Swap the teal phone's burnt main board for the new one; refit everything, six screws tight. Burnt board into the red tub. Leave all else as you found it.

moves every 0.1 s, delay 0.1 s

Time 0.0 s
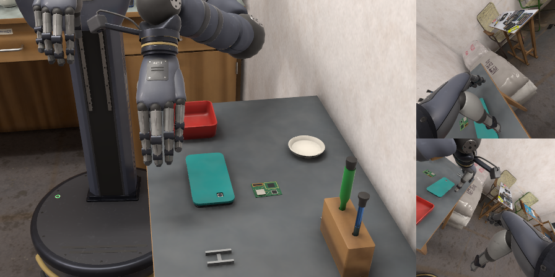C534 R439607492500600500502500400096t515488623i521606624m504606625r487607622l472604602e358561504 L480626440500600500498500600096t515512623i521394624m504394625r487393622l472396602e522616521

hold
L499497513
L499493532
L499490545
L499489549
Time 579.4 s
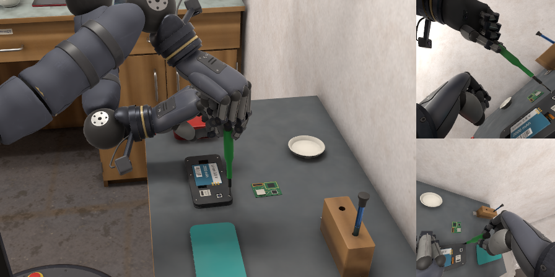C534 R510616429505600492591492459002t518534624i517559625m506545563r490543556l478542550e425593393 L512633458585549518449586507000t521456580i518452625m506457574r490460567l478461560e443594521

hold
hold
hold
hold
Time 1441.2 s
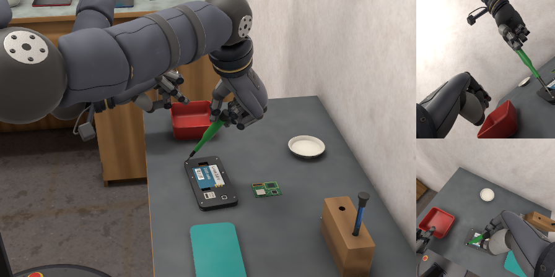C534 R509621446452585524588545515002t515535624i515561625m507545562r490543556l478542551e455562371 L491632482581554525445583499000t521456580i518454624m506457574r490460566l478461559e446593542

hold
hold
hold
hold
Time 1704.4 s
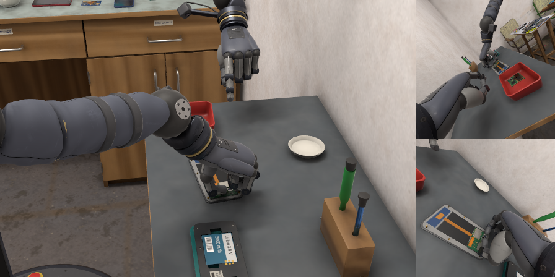C534 R513652434503600501596497526005t517531606i518559608m507545563r490543556l478542551e437576371 L516638500504594466490534593000t532422594i529390621m505459564r490462559l478463555e468555581

Rt500501500
Rt500501500r500500502l500500501
Rl501500502
Rt500501500
hold
Rr500499500
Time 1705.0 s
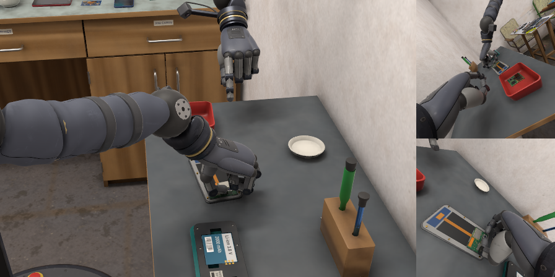C534 R513652434503600501596497526005t518533606i518561608m507544567r490542559l479541554e437576371 L516638500504594466490534593000t532422594i529390621m505459564r490462559l478463555e468555581

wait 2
R500498500
R500495500
R500494500m500500502r500500502l500499501
R500495500m500499505l500498503
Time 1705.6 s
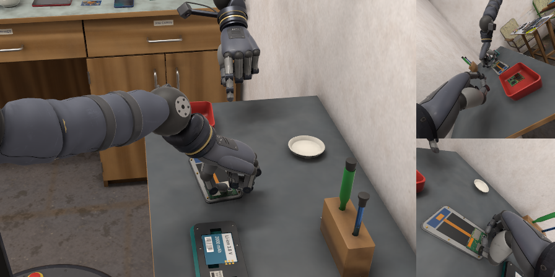C534 R513651434503600501596497526005t518533606i518561608m507544567r490541559l479541554e437576370 L516638500504594466490534593000t532422594i529390621m505459564r490462559l478463555e468555581

R500497500m499500506l500499504
Ri500499499r500500502l500499504
Rm500500502r500500502l500500502
Rm500500502l501500502
Rt500503500i501496500r500499504
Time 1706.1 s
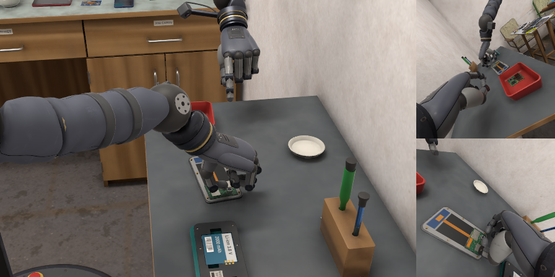C534 R513650434503600501596497526004t518533606i518561608m506543573r490541563l478539558e437576370 L516638500504594466490534593000t532422594i529390621m505459564r490462559l478463555e468555581

Rt500504500i501495500
hold
Ri500495500
Rt499502500i500495500
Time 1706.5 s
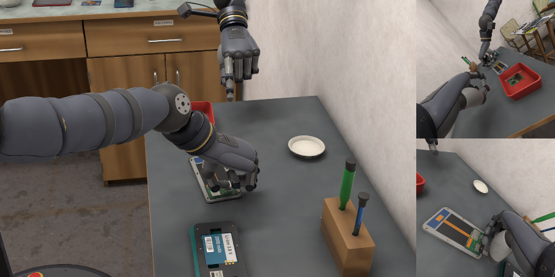C534 R513650434503600501596497526000t518537606i519556608m506543574r490540566l479539560e437576370 L516638500504594466490534593000t532422594i529390621m505459564r490462559l478463555e468555581

Ri500495500
Rt500502500
Rt500504500
Rt500504500
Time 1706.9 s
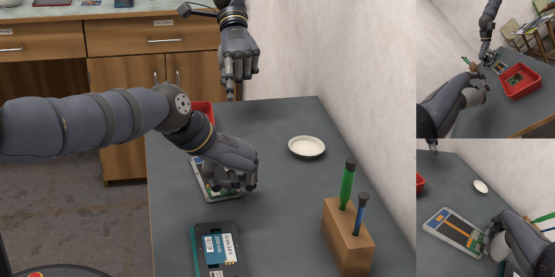C534 R513650434503600501596497526000t517538607i519552608m506543574r490540566l479539560e437576370 L516638500504594466490534593000t532422594i529390621m505459564r490462559l478463555e468555581

Rt500502500
Rt501502498i501496498m500500499r500500499l500500499
Ri501496498m500500497r500500497l500500497
hold
Rt500502499m500500497r500500497
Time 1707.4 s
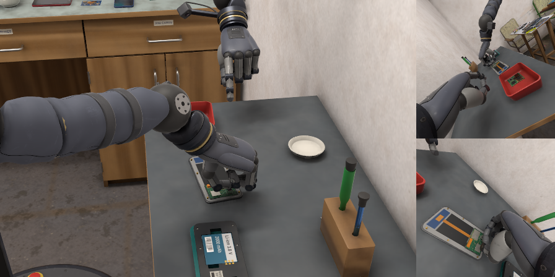C534 R513650434503600501596497526000t518540606i519551608m506543572r490540564l479539558e437576370 L516638500504594466490534593000t532422594i529390621m505459564r490462559l478463555e468555581

Rm500500497r500501498l500501498
hold
R499501499r499501498
R499502499
R499502499t500502499i500498499
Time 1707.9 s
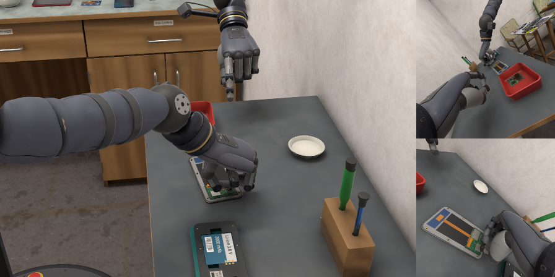C534 R513650433503600501596497526000t517540606i520551608m506544569r490541561l479540555e437576370 L516638500504594466490534593000t532422594i529390621m505459564r490462559l478463555e468555581

hold
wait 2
R500501500
R500502500t500501499
Ri500499499
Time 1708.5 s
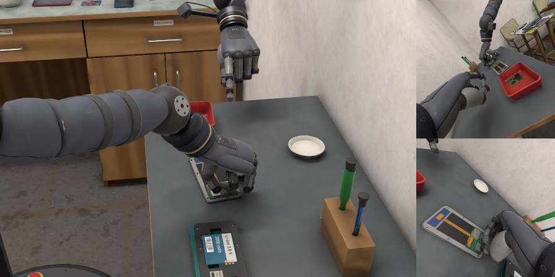C534 R513651433503600501596497526000t517540606i519551608m506543569r490541561l478540555e437576370 L516638500504594466490534593000t532422594i529390621m505459564r490462559l478463555e468555581

R499501500
Rt501507496i501494496
Rt502513492i503489492m500500499r500501499l500500499
Rt502515491i503487491m500500497r500501498l500501498
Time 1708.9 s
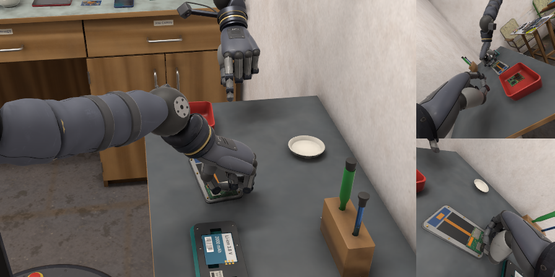C534 R513651433503600501596497526000t517540606i519551607m506543568r490541561l478540555e436576370 L516638500504594466490534593000t532422594i529390621m505459564r490462559l478463555e468555581

R500502500i503487491r500501497
Rm500500497l501501498
R500502500m500501498r500501497l500501498
Rm500501498
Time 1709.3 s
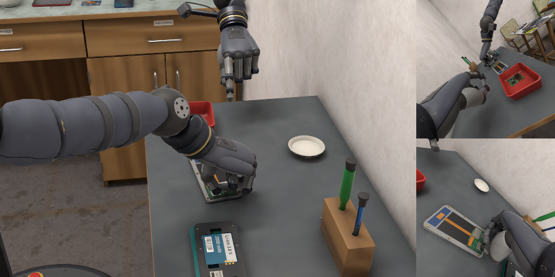C534 R513651433503600501596497526000t517540606i519550607m506544566r490542558l478541553e436576370 L516638500504594466490534593000t532422594i529390621m505459564r490462559l478463555e468555581

Rm500501498l500500498
hold
hold
R500500500
R500499500
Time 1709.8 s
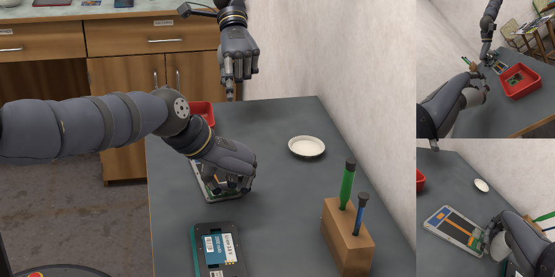C534 R513651433503600501596497526000t517540606i519550607m506545563r490543556l478542551e436576370 L516638500504594466490534593000t532422594i529390621m505459564r490462559l478463555e468555581

R500497500
R500494500
R500492500t503515491
R500492501
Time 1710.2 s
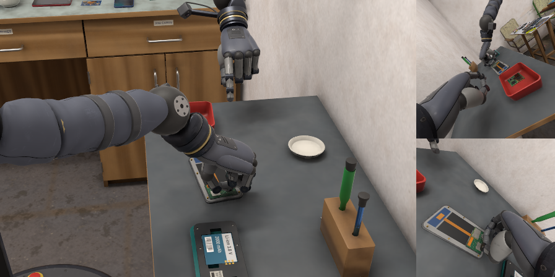C534 R512650433503600501596497526000t517540606i519550607m506545563r490543556l478542551e436576370 L516638500504594466490534593000t532422594i529390621m505459564r490462559l478463555e468555581

R500495500
hold
hold
Rt502513492i502488492m500501499r500501499
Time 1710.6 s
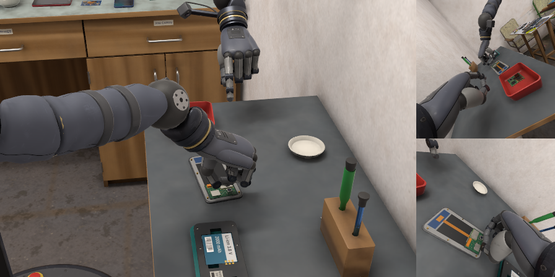C534 R512648433503600501596497526000t517540606i519550607m506545563r490543556l478542551e436575369 L516638500504594466490534593000t532422594i529390621m505459564r490462559l478463555e468555581

R500500500500499500500t502510494i502491494m500500498r500501498l500501499
R500501500500495500500t501505495i501497496m500500501r500500501l500500501
R501502500500491500500t500496499i499507500m500499506r500499504l500499503
R501503500500489500500t500489502i498514501m500499511r500498507l501498507
R501503500500489500500t500489502i498514502m500500508r500498509l501498505
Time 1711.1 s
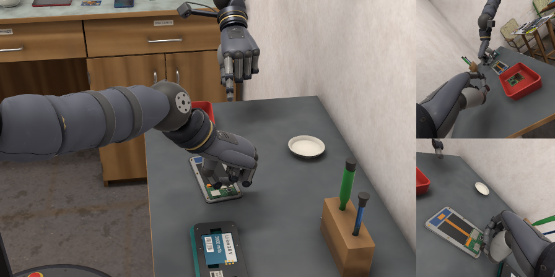C534 R513648433503600501594497533000t517540605i520552606m506545564r490543557l478542551e438574368 L516638500504594466490534593000t532422594i529390621m505459564r490462559l478463555e468555581

R500501501500493500500t500492501i499509501
Ri500503500m500500503r500498503l500500502
R499500500r500500502l500500502
Ri500499500r500500501
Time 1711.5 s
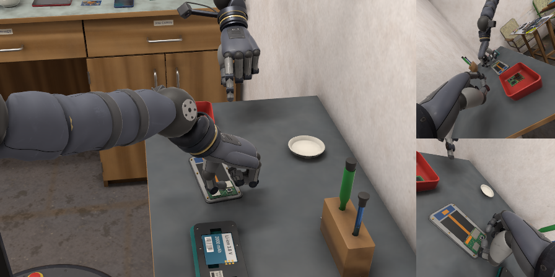C534 R513649434503600501590497543010t517530606i518565608m506544573r490540565l478540557e440571367 L516638500504594466490534593000t532422594i529390621m505459564r490462559l478463555e468555581

R500501500t500501500
R500503500l500500501
R499505500i500499500
R499505500
R499504501l501499501
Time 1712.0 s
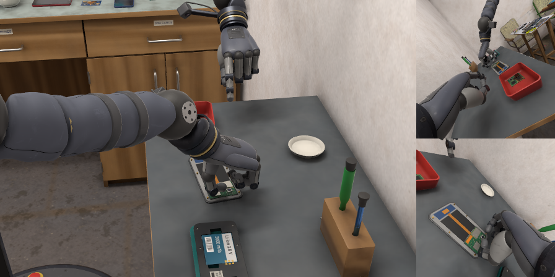C534 R513650433503600501590497542009t517530606i518564608m507544574r490540566l478540559e439572367 L516638500504594466490534593000t532422594i529390621m505459564r490462559l478463555e468555581

R499504501
R500503500
hold
R500501499
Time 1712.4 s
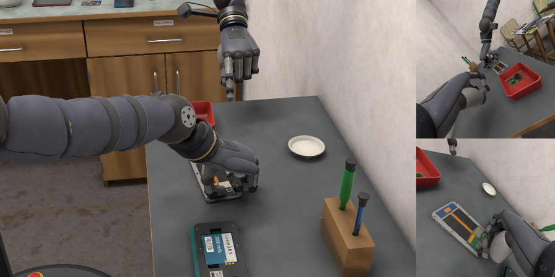C534 R512652434503600501590497542008t517531606i518563608m507544574r490540566l479539560e439573368 L516638500504594466490534593000t532422594i529390621m505459564r490462559l478463555e468555581

R500501500
Rt500500501
Rt500503501i500496500
Rt500504501i500495500
Rt500504500i500495500
Rt500503500i500495500
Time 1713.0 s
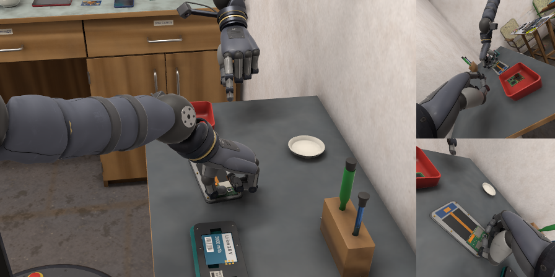C534 R513652434503600501590497542004t517533606i518561608m507544574r490540566l479539560e439573368 L516638500504594466490534593000t532422594i529390621m505459564r490462559l478463555e468555581

Ri501495500
Rt500502500i501495500
Rt500497500i500499500
Rt500500499i500498498r500500499l500500499
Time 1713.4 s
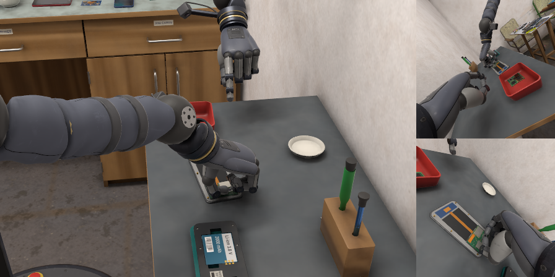C534 R513652434503600501591497542001t517534606i519555608m507544574r490540566l479539560e439573368 L516638500504594466490534593000t532422594i529390621m505459564r490462559l478463555e468555581

Rt501502498i501497497m500500497r500500497l500500498
Rl500500497
Rt500503499i500496499m500500497r500500497
R500501500t500504499m500500497r500500497l501501497
Ri500495498m500500497r500500497
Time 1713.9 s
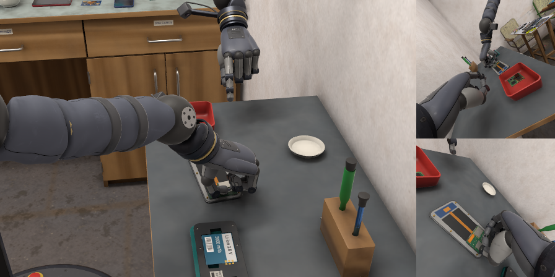C534 R513652434503600501590497542000t518535606i519555608m507544570r490540563l479539556e439573368 L516638500504594466490534593000t532422594i529390621m505459564r490462559l478463555e468555581

Rt500505498i501494497m500500497r500500497l501501498
Rt500506498m500500497r500500497l500500498
hold
Rm500500497r500501497l500500498
hold
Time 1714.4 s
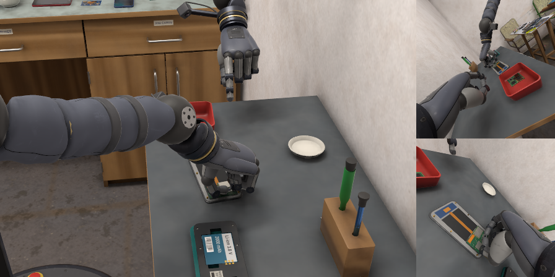C534 R513652434503600501590497542000t517535606i519555608m507544566r490540559l479540553e439573368 L516638500504594466490534593000t532422594i529390621m505459564r490462559l478463555e468555581

Rm500500497l500501498
hold
Rm500501498r499501499l500501499
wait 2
R500501499r500502499
R500500499
R500499499
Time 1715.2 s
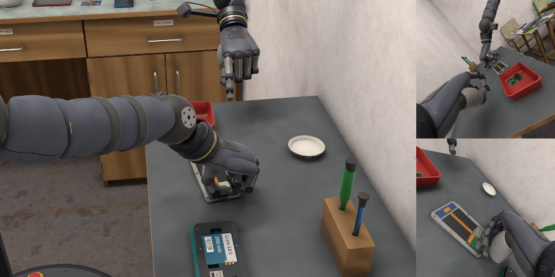C534 R513652434503600501590497542000t517535606i519555608m507545562r490543556l478541551e439573368 L516638500504594466490534593000t532422594i529390621m505459564r490462559l478463555e468555581

hold
R500499500
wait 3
R500499500
R500498500
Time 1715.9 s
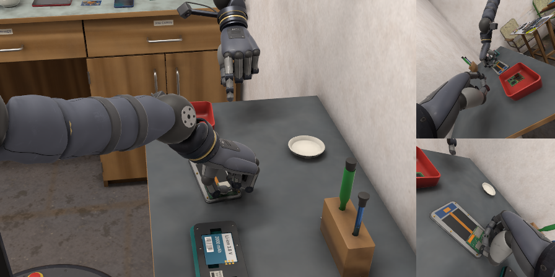C534 R513652434503600501591497542000t517535606i519555608m507545562r490543556l478541551e439573368 L516638500504594466490534593000t532422594i529390621m505459564r490462559l478463555e468555581

hold
hold
hold
R500501500
R500502500
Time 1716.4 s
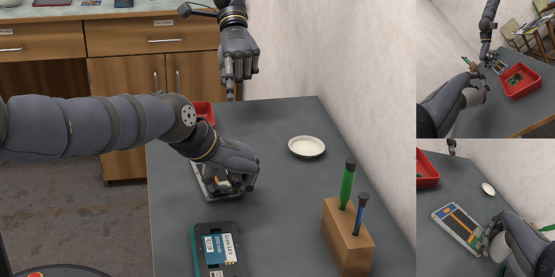C534 R513651434503600501591497542000t517535606i519555608m507545562r490543556l478541551e439572368 L516638500504594466490534593000t532422594i529390621m505459564r490462559l478463555e468555581

hold
R499501500
R499501500
hold
hold
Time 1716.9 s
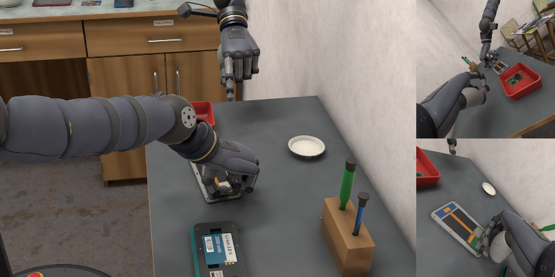C534 R513652434503600501590497542000t517535606i519555608m507545562r490543556l478541551e439573368 L516638500504594466490534593000t532422594i529390621m505459564r490462559l478463555e468555581

R500501500500503501500
R500501500500507500500
R499501500500508500500
R499501500500509500500
